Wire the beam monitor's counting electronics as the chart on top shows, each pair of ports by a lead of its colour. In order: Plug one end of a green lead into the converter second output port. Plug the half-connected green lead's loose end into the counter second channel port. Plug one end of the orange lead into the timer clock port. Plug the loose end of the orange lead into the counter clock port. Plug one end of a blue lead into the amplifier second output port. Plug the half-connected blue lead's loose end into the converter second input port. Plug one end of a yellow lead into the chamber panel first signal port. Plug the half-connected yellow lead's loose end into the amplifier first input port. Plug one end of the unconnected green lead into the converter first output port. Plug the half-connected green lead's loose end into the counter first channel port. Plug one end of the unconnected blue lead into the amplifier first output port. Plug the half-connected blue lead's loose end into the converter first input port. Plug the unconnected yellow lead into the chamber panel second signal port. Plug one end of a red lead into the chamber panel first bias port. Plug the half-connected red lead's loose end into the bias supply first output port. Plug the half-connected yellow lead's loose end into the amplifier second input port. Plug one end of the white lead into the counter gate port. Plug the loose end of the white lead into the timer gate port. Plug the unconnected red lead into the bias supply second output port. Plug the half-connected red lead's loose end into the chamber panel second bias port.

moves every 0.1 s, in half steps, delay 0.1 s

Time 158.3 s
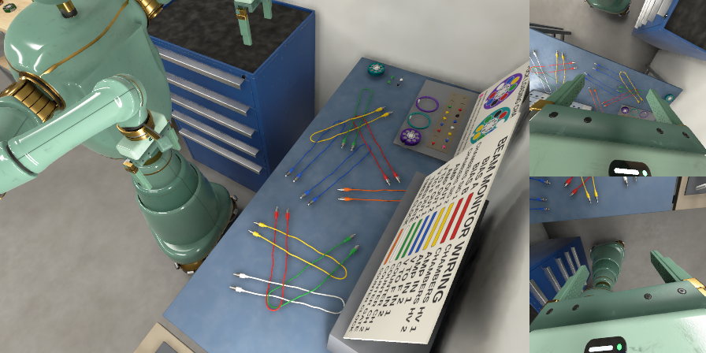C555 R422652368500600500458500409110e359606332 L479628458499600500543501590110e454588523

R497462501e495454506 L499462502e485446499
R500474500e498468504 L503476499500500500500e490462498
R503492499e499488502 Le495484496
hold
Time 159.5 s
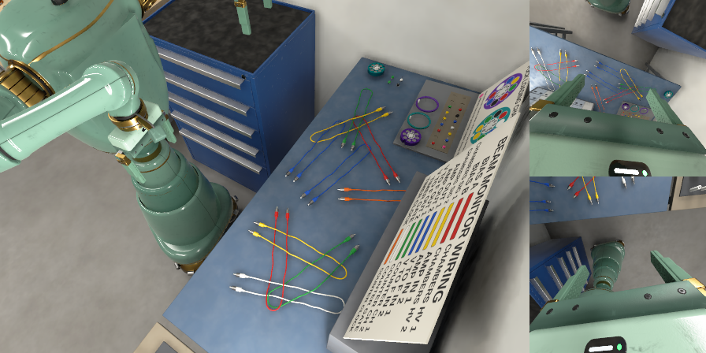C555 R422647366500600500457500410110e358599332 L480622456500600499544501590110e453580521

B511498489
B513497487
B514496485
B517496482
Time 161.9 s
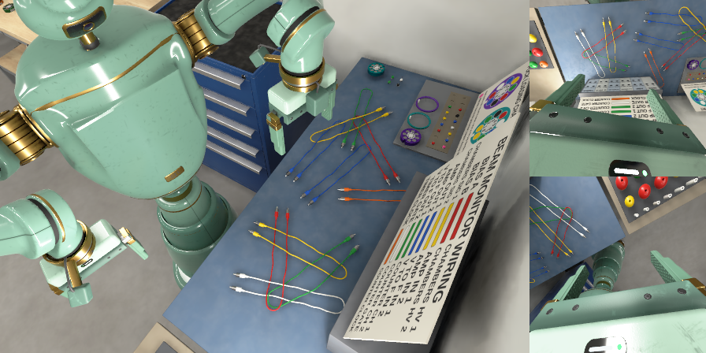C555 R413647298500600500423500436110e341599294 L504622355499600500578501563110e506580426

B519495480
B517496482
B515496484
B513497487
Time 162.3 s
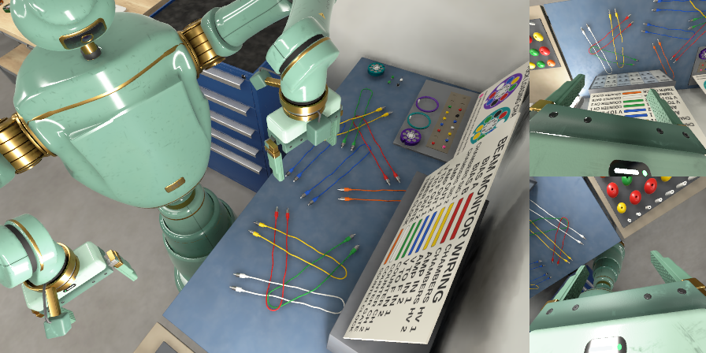C555 R410647290500600500420500441110e338599290 L504622341499600500581501558110e510580412

B511498489
B509498490
B507498493
B504499496
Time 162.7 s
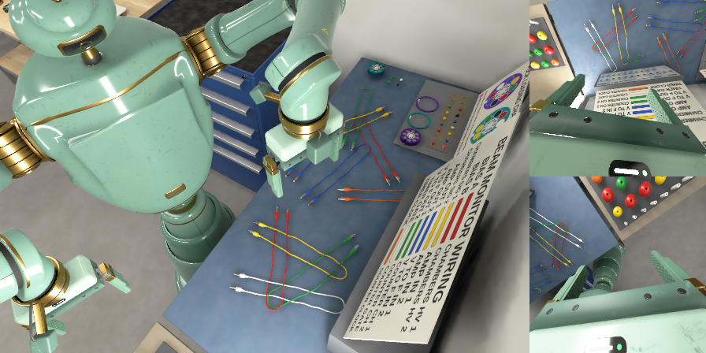C555 R409647286500600500418500443110e336599288 L503622335499600500583501556110e512580406

hold
hold
hold
hold
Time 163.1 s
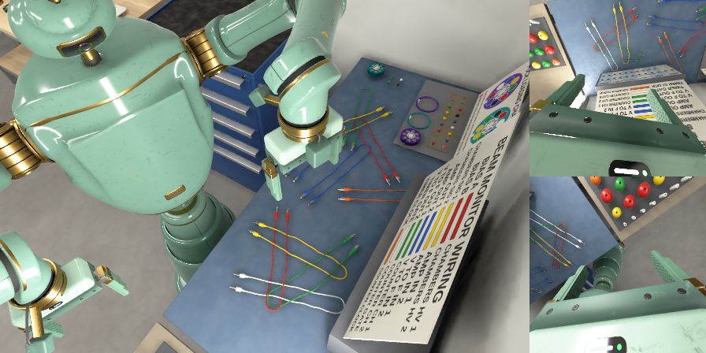C555 R408647286500600500418500443110e336599288 L503622334499600500583501556110e512580404

hold
L504516502504508502493
L510536507507516503480
L516560508511524505500
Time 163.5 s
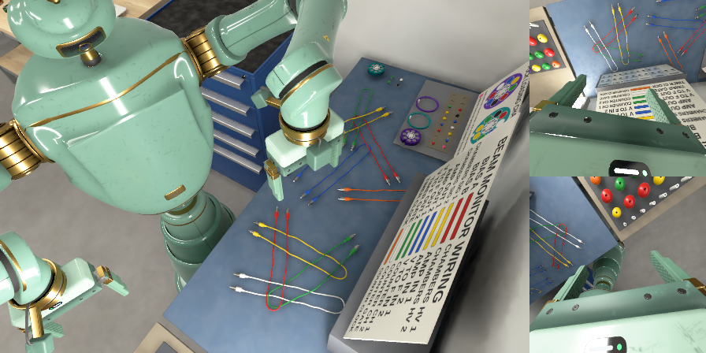C555 R408647286500600500418500443110e336599288 L504625334499600502585500552092e512581404

L520574509513530506486
L523580508514532507500
L522582510515532505486
L522582510516534503500
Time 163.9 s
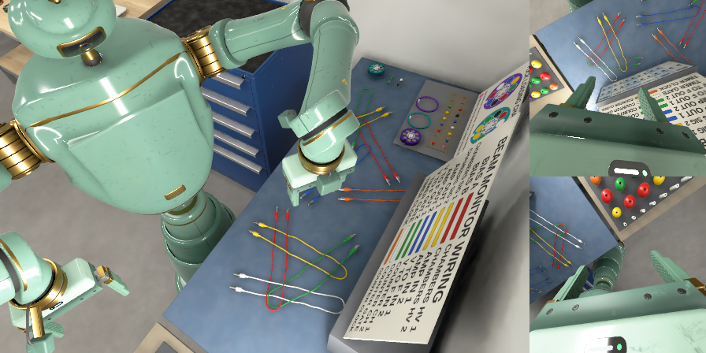C555 R408647286500600500418500443110e336599288 L509643336495599514596500529062e518593400

L522582510516534503488
L523582508516532503500
L523584508515534501491
L523582508516534499500
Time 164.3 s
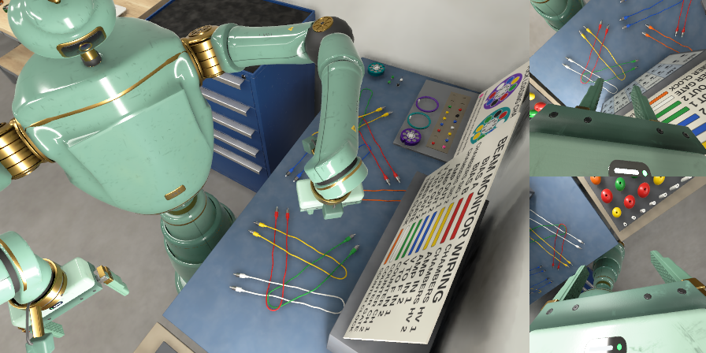C555 R408647286500600500418500443110e336599288 L514662338498596527600501504041e519605395

L523582508516534499493
L523584508517534497500
L523584508516534494496
L523584508516534494500
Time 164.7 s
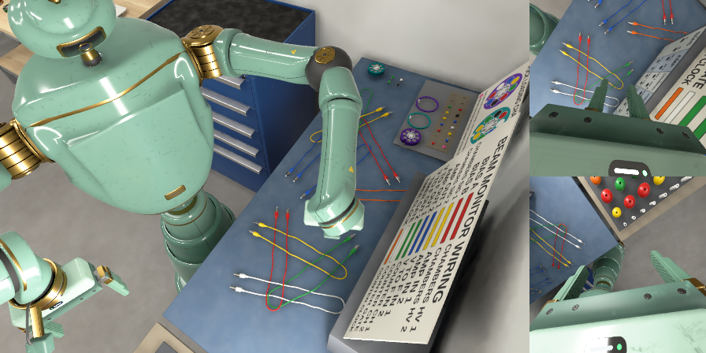C555 R408647286500600500418500443110e336599288 L519680339508592538598501478030e519616389

L522584506516534494500
L522584506514532493500
L522586506512534493500
L522586506513534491500
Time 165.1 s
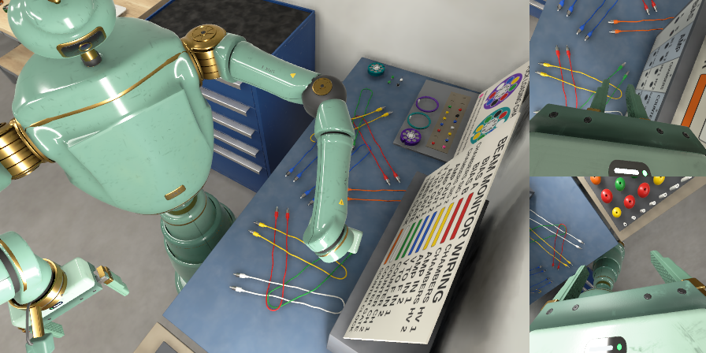C555 R408647286500600500418500443110e336599288 L524697341520587545591501458030e517626385

L522584506514534489503
L522584506512534488500
L522584506510534487500
L520586505510534489495
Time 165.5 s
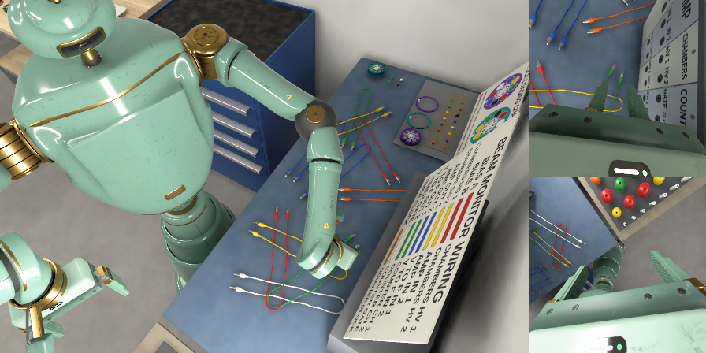C555 R408647286500600500418500443110e336599288 L529718342540579546575501434033e511644381

L522582506508532488500
L519576507504526491500
L516564508500518496500
L511538505499510497500
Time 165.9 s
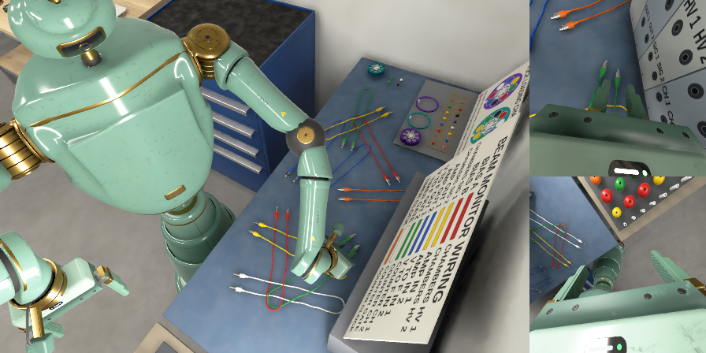C555 R408647286500600500418500443110e336599288 L533735344552574542562501421028e505655381

L506516501498506499500
hold
hold
hold
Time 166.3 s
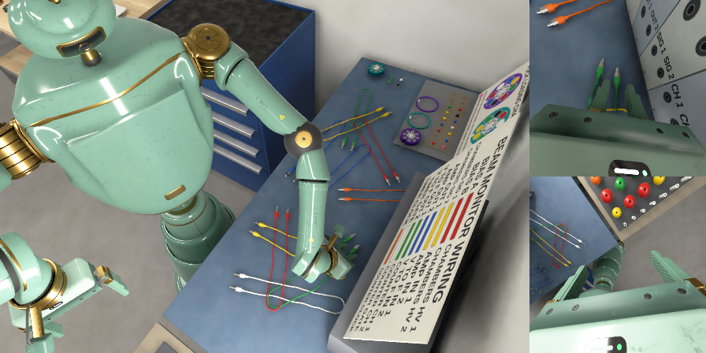C555 R408647286500600500418500443110e336599288 L534737344554574540560500420028e505656382

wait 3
L503502504
L504504506500498500500
L506506507
L506506505
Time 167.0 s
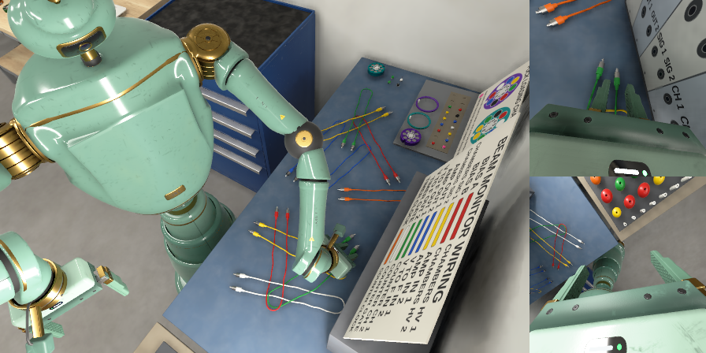C555 R408647286500600500418500443110e336599288 L535738345553574540560500420028e505657382

L506504507
L506504507
L507506508
L506506507
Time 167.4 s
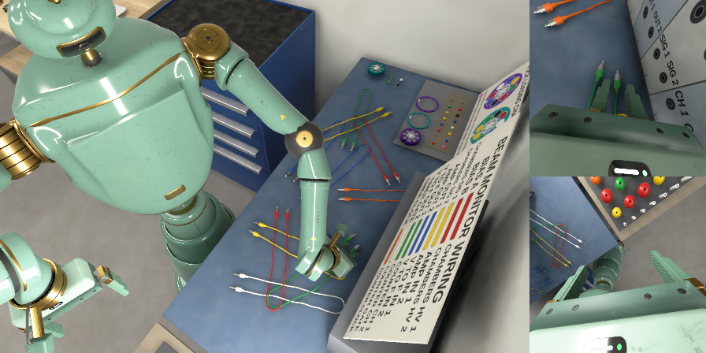C555 R408647286500600500418500443110e336599288 L536739346553574540560500420028e505657383

L506506505
L506506505
L506506505
L506506505
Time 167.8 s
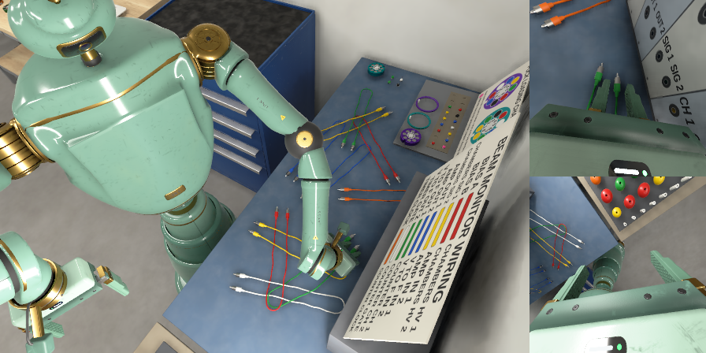C555 R408647286500600500418500443110e336599288 L538741347553574541560500420028e505658383

L503506504
L502506501
L502508501
L499508502
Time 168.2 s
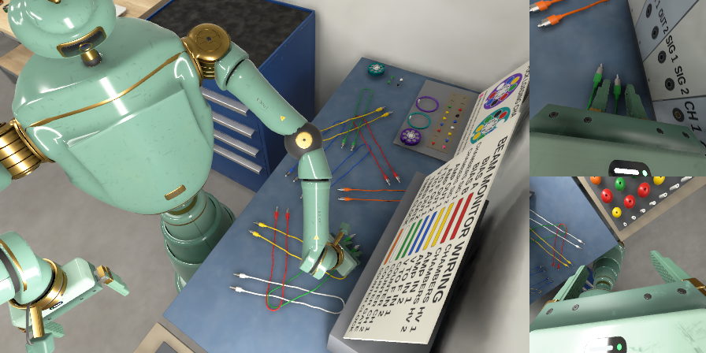C555 R408647286500600500418500443110e336599288 L539743348553574541560500420028e504659383

L499508502
L500510500
L500500500
hold
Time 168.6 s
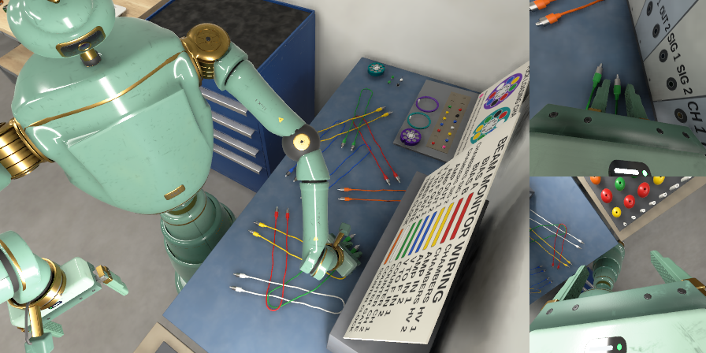C555 R408647286500600500418500443110e336599288 L539743348553574541560500420028e504660383

hold
hold
hold
hold
